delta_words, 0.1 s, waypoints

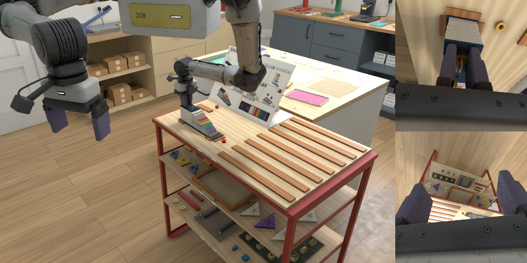R -243 319 569, 0 100 0, -94 0 34, 94. L -69 652 1379, 0 100 0, 79 0 61, 17. Base. Camera 757, -1 51 86, 100 3 0

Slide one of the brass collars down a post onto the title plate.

R right 0 L down 1 tipaway 0 close 17 B500500500
